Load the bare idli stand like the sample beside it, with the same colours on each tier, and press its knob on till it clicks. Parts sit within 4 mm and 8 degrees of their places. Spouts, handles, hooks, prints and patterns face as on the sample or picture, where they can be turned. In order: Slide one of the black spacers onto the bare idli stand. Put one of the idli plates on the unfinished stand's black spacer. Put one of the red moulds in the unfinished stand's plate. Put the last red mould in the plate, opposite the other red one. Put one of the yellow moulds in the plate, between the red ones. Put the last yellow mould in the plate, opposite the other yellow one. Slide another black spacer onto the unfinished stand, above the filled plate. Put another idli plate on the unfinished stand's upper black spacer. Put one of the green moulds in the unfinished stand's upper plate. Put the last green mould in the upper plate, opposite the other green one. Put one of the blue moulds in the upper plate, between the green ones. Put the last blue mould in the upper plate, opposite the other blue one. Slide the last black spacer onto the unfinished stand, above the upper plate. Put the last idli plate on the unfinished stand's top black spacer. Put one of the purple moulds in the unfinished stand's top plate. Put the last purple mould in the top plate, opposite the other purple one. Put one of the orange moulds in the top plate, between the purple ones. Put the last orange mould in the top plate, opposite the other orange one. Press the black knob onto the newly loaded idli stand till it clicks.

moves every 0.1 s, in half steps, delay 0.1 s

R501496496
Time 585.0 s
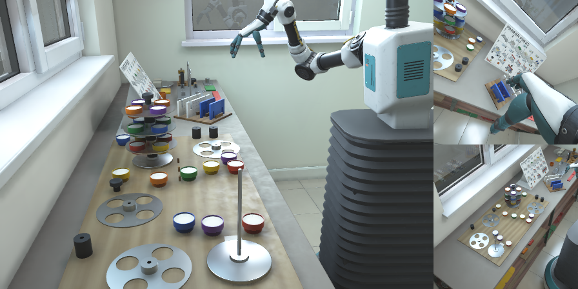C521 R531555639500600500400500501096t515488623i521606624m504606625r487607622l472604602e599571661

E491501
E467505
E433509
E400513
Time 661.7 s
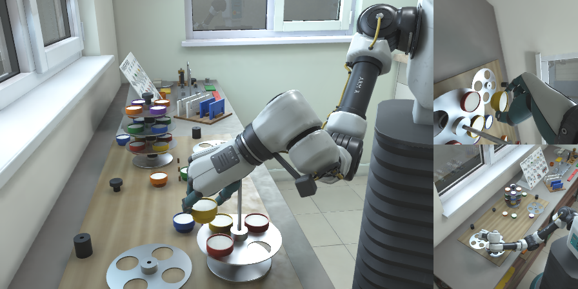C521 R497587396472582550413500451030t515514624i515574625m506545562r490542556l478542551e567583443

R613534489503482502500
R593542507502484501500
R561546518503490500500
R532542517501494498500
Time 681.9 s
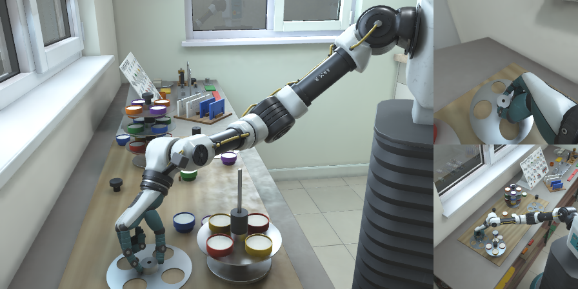C521 R466620400527587458416500446015t515524624i515565625m507544570r490540562l479539556e536575486

R502476501m500500497r500500497l500500498
R497454500499502502500m500500497r500501497l500500498
R493432503499504502500
R492406504502508501500m500500497l500501498
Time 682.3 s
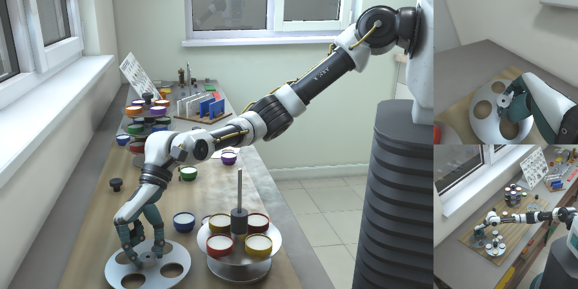C521 R466614400527587458415500447015t515524624i515565625m507544566r491540558l479539553e535574487

R503386507504512501500r499501499
R517372510503516502500
R538372515503520502500m500501499r500501499l500501499
R556378518504520501500
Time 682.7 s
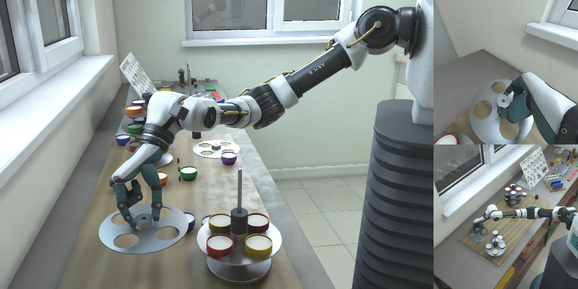C521 R466592402522588458411500455015t515524624i515565625m507544564r490541557l479540552e531568493

R567382516504520501500
R576390514504520501500r499501499l500501500
R582402512502522501500
R591424510500522500500
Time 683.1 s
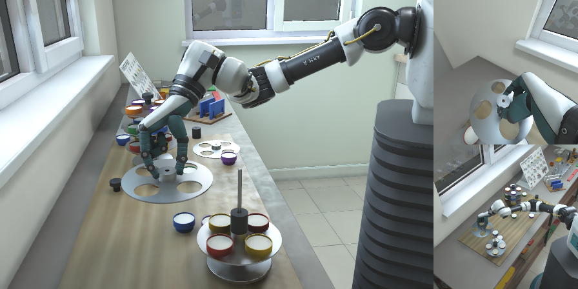C521 R479570405514589457405500468016t515524624i515565625m507545563r490542556l478541551e526558503

R599452509498520499500
R601482505497518498500
R601504503495516497500
R589514499492512497500
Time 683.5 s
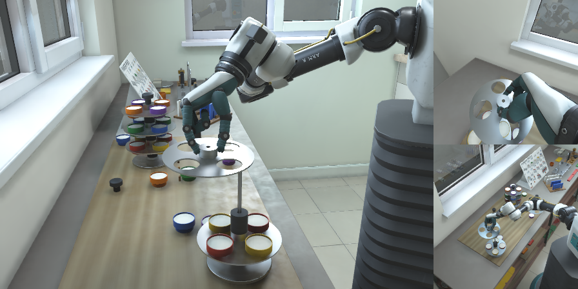C521 R498563406508589454402499482016t515524624i515565625m507545563r490543556l478542551e525555506

R570514498494510498500
R546510498497506498500
hold
hold
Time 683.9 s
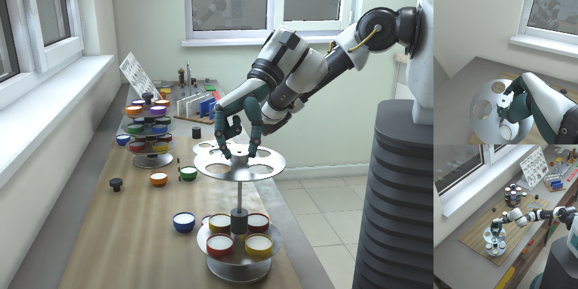C521 R510565406506587450401500489016t515524624i515565625m507545563r490543556l478542551e536574497

hold
hold
hold
hold
R505496496
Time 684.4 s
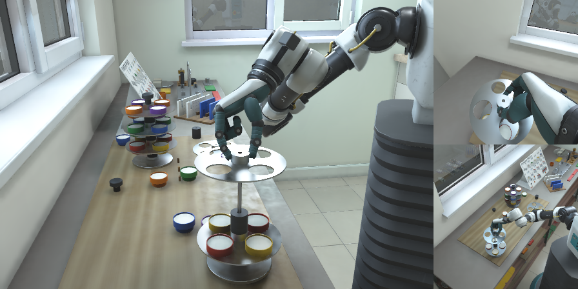C521 R510565406506587450401500488016t515524624i515565625m507545563r490543556l478542551e536575496

R505498496
R505498496
hold
hold
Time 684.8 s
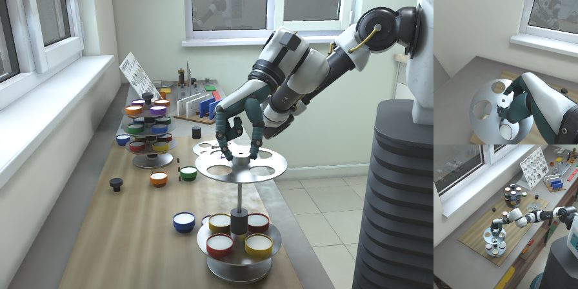C521 R510566406506587450401500488016t515524624i515565625m507545563r490543556l478542551e537576495

hold
R501500498502496501500
R501506498500492500500
R501508498
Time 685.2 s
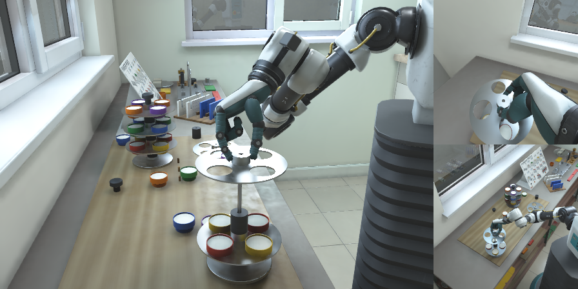C521 R510566406507587451401500487016t515524624i515565625m507545563r490543556l478542551e537576495

R503506500
R504506498
R504506498
R504508498
